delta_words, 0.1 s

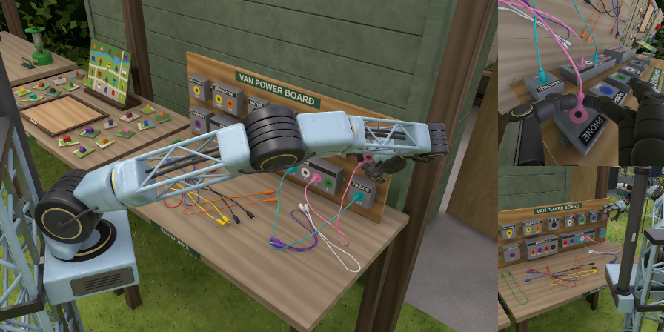R 360 720 1137, -40 65 65, -52 -74 42, 7, tips 0 -18 158, 30 94 177, 0 12 161, -30 93 177. Base. Camera 985, 0 54 84, 100 -1 0

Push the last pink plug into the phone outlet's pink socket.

R right 5 up 2 away 2 tipaway 0 close 7t500510494i500500500m500482489r500500500 B500500500
